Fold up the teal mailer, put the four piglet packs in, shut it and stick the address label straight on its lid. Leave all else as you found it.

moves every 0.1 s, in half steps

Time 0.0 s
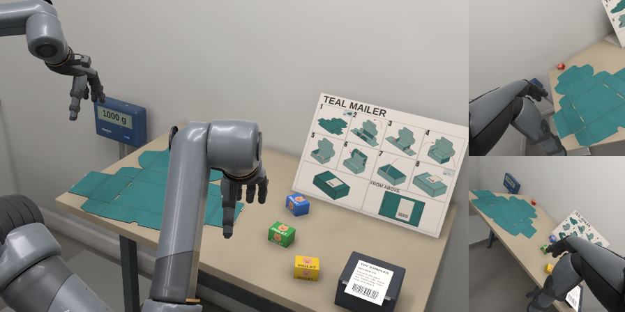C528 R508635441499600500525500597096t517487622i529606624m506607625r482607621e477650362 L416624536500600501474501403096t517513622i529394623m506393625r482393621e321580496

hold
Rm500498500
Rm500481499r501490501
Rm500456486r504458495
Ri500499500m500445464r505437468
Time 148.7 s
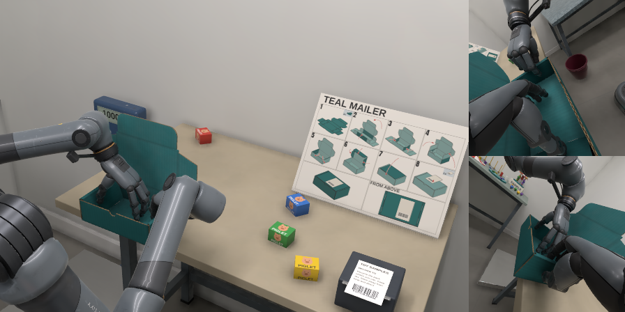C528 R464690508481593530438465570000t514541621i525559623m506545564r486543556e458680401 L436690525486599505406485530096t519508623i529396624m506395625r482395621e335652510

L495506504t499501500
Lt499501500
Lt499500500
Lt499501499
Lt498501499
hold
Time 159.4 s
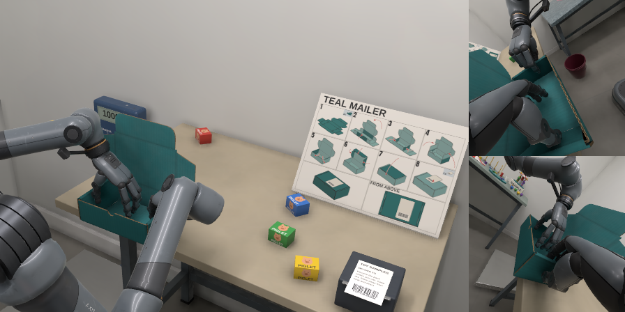C528 R463690508481593532438463569000t514541621i525559623m506545564r486543556e458680400 L430689528486599505406485530078t520489624i529396624m506395624r482395621e331652511

L483508517
L485508516
Lt497521498
Lt497523498
hold
Lt497524498
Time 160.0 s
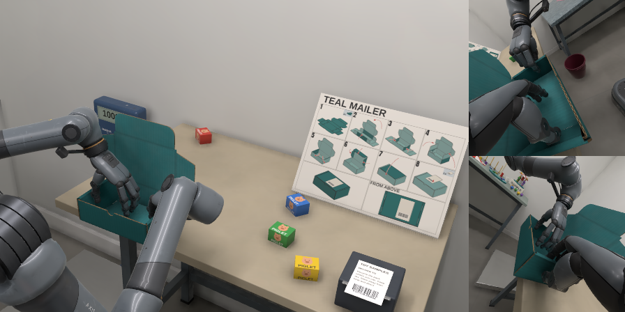C528 R462690508481593532437464569000t514541621i525559623m506545564r486543556e457680401 L429688528486599505406485530074t520486624i529396624m506395624r482395621e330652511

Lt497525497
Ri499483493
Rt503511496 Lt497526497
Lt497527496
hold
Rm500498497 Lt496528496
Rt503510496 Lt497528495
Rm500497497 Lt497529495
Ri499482492 Lt497530494
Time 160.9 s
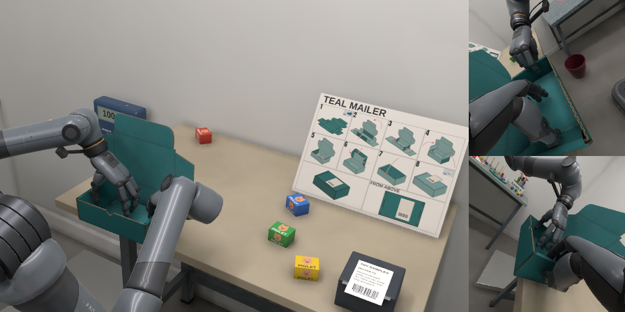C528 R462690508481593532437463569000t514541621i525559623m506545564r486543556e457680401 L429688528486599505406486530077t520489624i529396624m506395624r482395621e330652511

Lt497531494
Rm500497496 L493510511t496527496i500503501m500503500r500503500
L502510506t496532493i500498499m500498500r500498500
L513510500t496533492
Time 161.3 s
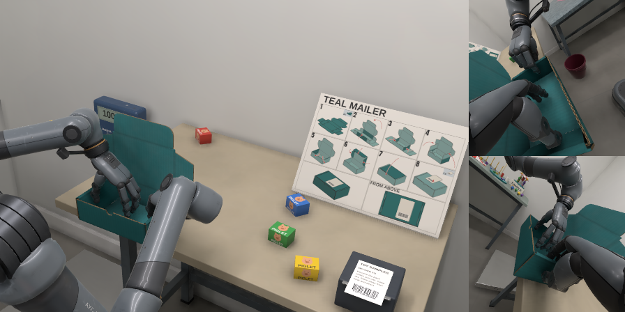C528 R462690509481593532437464569000t514541621i525559623m506545564r486543556e457680401 L430689527486599505406485530083t518495624i529396624m506395625r482395621e330652510

L519510495t497533491i500497499
L519512493t498530491
Rt502510496i498482491 L515512495499500498500
L510514498498500494500
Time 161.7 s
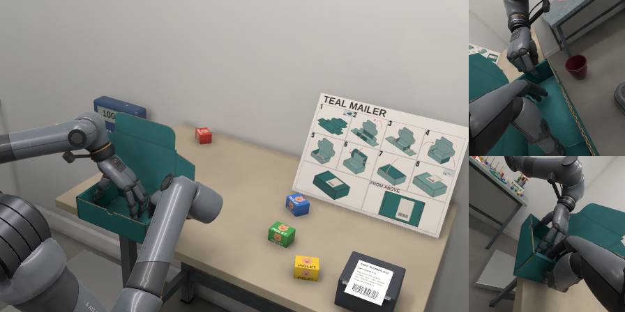C528 R462690509481593532437464569000t514541621i525559623m506545563r486543556e457680401 L434690525488599505406487531096t516512621i529394623m506393625r482393621e334652510

L505514502497498492500t501516493
L501514504497498492500t502513495
Rm500498497 L499516504t502510496
L496516506497500499500t502507498
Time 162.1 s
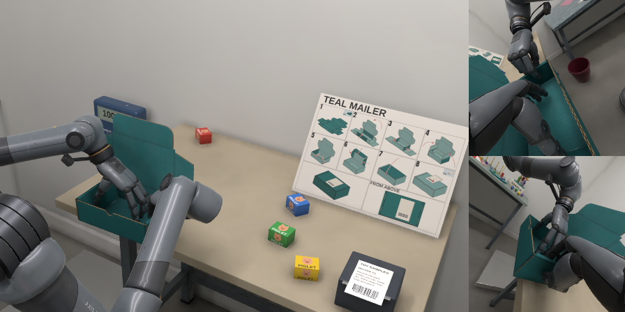C528 R462690509481593532437464569000t514540621i525558623m506545563r486543556e457680401 L435691524492600504405491530096t516516620i529394623m506393625r482393621e333654509

R517534494 L489518510t502505498
L484518514499498503500t503504499
Ri499483492 L482518515t502506498
L480518516499500504500t501508498
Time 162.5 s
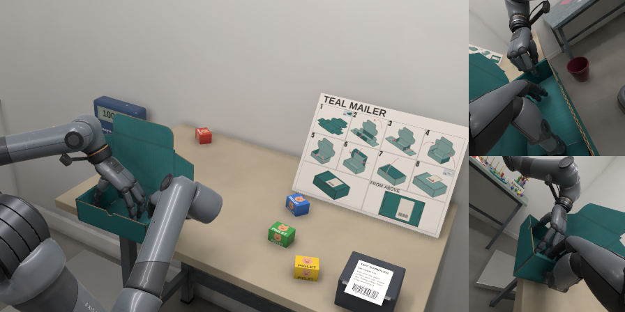C528 R462690508481593532437464569000t514540621i525558623m506545563r486543556e457680401 L433691525490599504405490530095t519505623i529394623m506393625r482393621e332654509

L481520518499500504500
L483520517t499514496
L483518517499500503500t497518495
Rt503511496 L481518518499500504500t496522494
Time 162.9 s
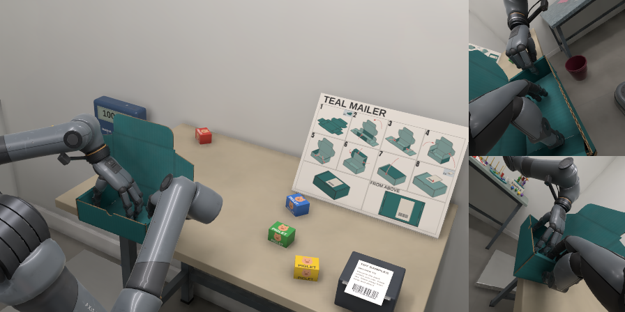C528 R462690508481593532437464569000t514541621i525559623m506545564r486543556e457680401 L431691526489599504406488531086t521496625i529394623m506393625r482393621e331654509

L481518518501498504500t495525493
L481518518501498504500t495529492
Lt495533490
Rm500498496 L485518518t495536489
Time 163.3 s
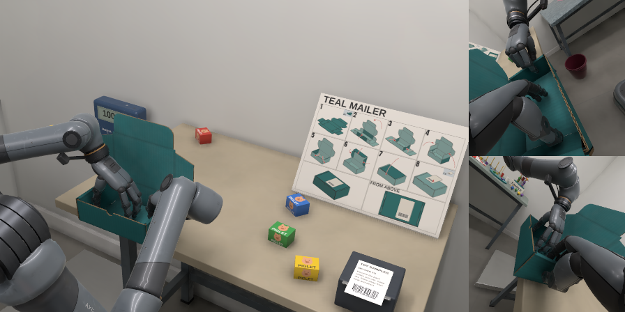C528 R462690508481593532437464569000t514541621i525559623m506545564r486543556e457680401 L430691526487599505406487530082t520492625i529394623m506393625r482393621e330653510

Lt494538487
Lt494540486
Lt494542484
Lt495543481
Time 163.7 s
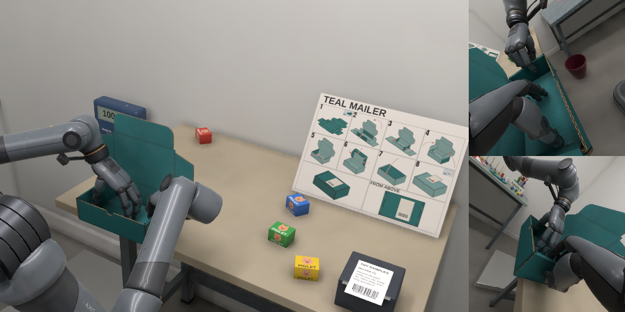C528 R462690508481593532437464569000t514541621i525559623m506546563r486543556e457680401 L430692527487599504406487530092t517502625i529394623m506393625r482393621e330653509

Lt495542480
Ri499482492m500497497
Lt497538481
Lt497538481
Rm500497497 Lt497538480
Rt503510497i499481492 Lt497539480
Lt498539479
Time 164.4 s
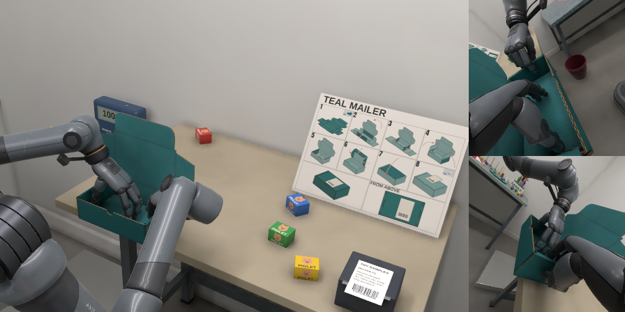C528 R462690508481593532437463569000t514541621i525559623m506545564r486543556e457680401 L430692526488599504406487530095t517505624i529394623m506393625r482393621e330654509

L483512519
Lt498538480
Rt502509496m500497496
hold
Ri498480491 Lt498537480
Lt499537480
Lt499537481
L485512516
L492510513499498503500
L501508508498500501500
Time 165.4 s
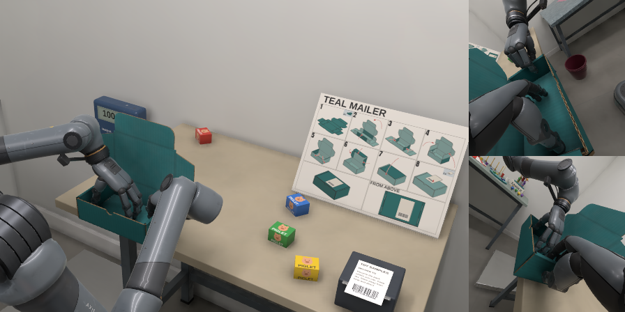C528 R462690508481593532437463569000t514541621i525559623m506545563r486543556e457680401 L430692526488599504406487530096t518506624i529394623m506393625r482393621e330654509

L506506504499500498500t499535482
L510504503499498496500
Rm500498497 L508502504t499527485
L506500504t499522487
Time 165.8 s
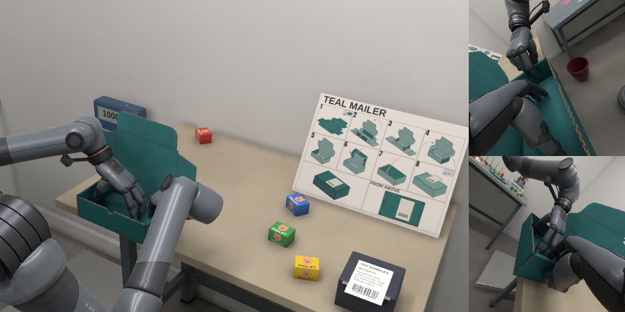C528 R462690508481593532437463569000t514540621i525558623m506544563r486543556e457680401 L434691525491600503405490530096t517520619i529394623m506393625r482393621e332654509

L506496504500500500500t500519489
Rm500499498 L506494504499500498500t500516491
L506492504t500512492
L507492502t499511494
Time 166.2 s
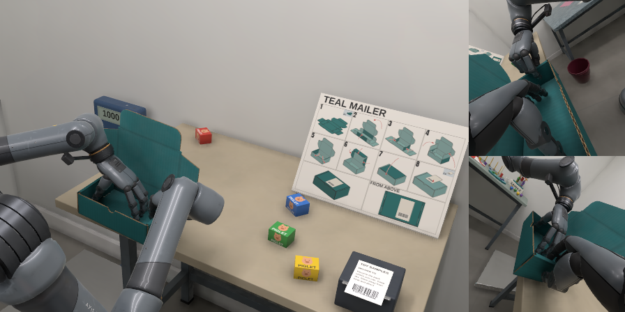C528 R462690508481593532438463569000t514540621i525558623m506544562r486543556e457680400 L435689524492600503405491530096t517524617i529394623m506393625r482393621e333654509

Lt499508495
Lt500504497
Rt501511497m500500499 Lt500503498
Lt500501500
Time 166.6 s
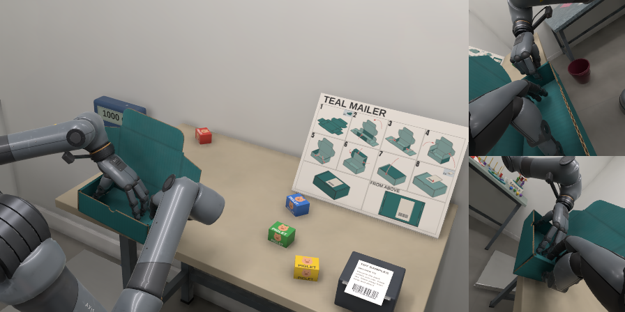C528 R463690508480593532438463569000t514540621i525558623m506544561r486543556e457680400 L436689524492600503405491530096t517524617i529394623m506393625r482393621e333654509

Rt501511496 Lt500491504i500503501m500503500r500503500
Ri499482491m500500501 L502506506t500487505i500505501m500501500
Rm500501502 L502512506t500483506i499507503m500503501
L503514503t500494502i500500501m500501500
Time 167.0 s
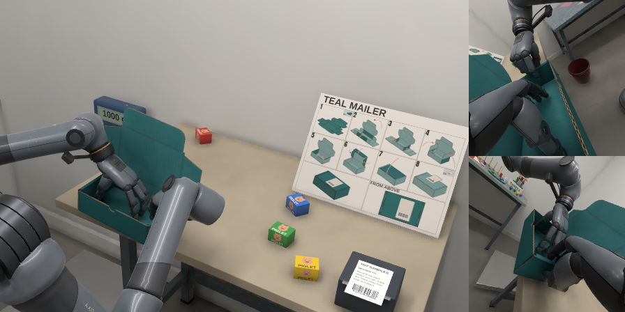C528 R463690508480593532438463569000t514541621i525559623m506544561r486543556e457680400 L435689524492600503405491530096t517512622i529399625m506395625r482396621e333654509

L503514503t500491502i500504500m500503500r500503500
Rm500500502 L506512504m500508500r501508500
R508532499t502509496m500500502 L506510504t500496501m500510500r501510500
Rm500500502 Lt500499500i500504500m500505500r500504500
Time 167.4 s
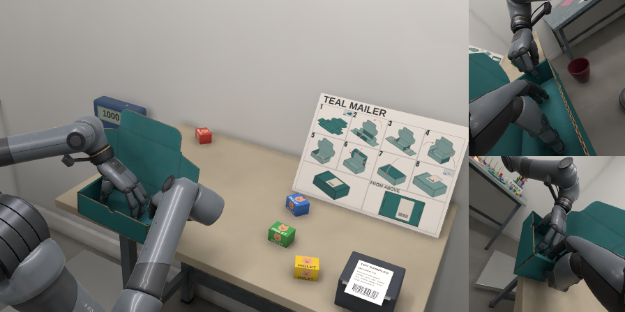C528 R463690508480593533438463569000t513542621i525559623m506545563r486543556e457680400 L435691524492600503405491530085t517504624i528403625m506403625r483404621e333654509

Li500504500m500504500r500503500
Rm500500502 L505504502
L508504504t500500501m500501500
Rt503508497m500500502 L508502504t500485502i499510501m500506500
